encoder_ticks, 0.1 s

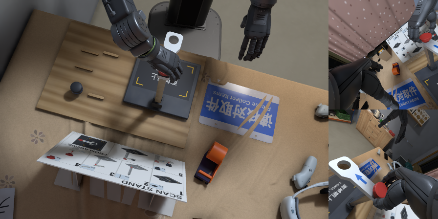R joints 91 31 -97 58 126 -66 -64, 623 -143 333, 0 -2 -100, 12 99 -2, 40, tips 13 13 104, 18 66 105, 4 65 105, -11 66 102, -23 67 92. L joints 114 29 -112 108 69 -68 85, 543 61 398, 0 0 -100, -100 0 0, 81, tips 13 10 103, 18 -89 104, 3 -90 105, -11 -90 102, -24 -88 86. Torso joints 827. Base. Camera 1013 -186 1164, -31 6 -95, -8 99 9
3081,2400,948,2713,3478,1296,1315,40,13,13,104,18,66,105,4,65,105,-11,66,102,-23,67,92,3345,2383,779,3280,2833,1274,3017,81,13,10,103,18,-89,104,3,-90,105,-11,-90,102,-24,-88,86,827,0,0,2048

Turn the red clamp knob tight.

3059,2343,985,2595,3505,1167,1151,40,12,13,104,18,66,105,4,65,105,-11,66,102,-23,68,92,3346,2383,780,3282,2833,1273,3019,81,13,10,103,18,-89,104,3,-90,105,-11,-90,102,-24,-88,86,827,0,0,2048
